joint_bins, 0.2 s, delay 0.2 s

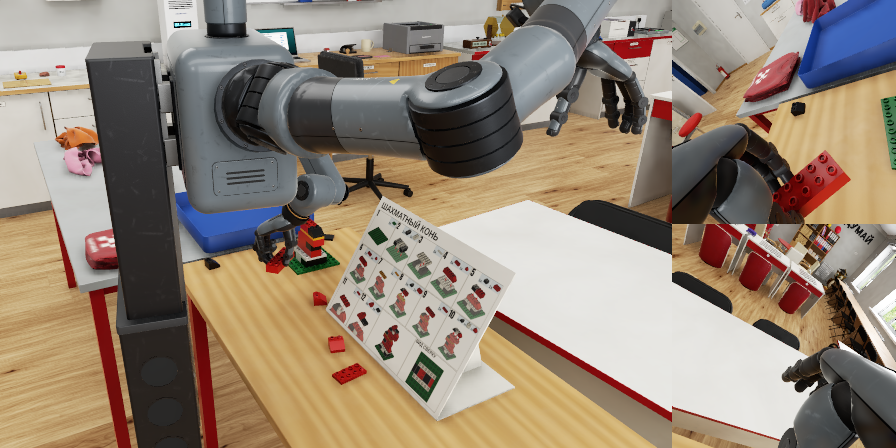R joints 61 85 -34 105 -100 80 -144, 553 -243 533, 1 0 -100, 100 0 1, 96, tips 17 -13 122, 29 106 123, 6 107 125, -18 107 121. L joints 41 73 -95 121 -115 84 27, 170 283 104, -1 -1 -100, 77 -64 0, 25, tips 16 -24 123, 25 -66 125, 6 -66 125, -13 -41 59. Torso joints 770. Base. Camera -75 -977 760, 27 87 -40, 96 -30 0

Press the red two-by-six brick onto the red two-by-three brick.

128 127 128 128 128 128 128 255 128 128 128 128 128 128 128 128 128 128 128 128 130 153 139 105 171 126 113 28 128 128 128 128 128 128 128 128 128 128 127 127 128 128 128 128
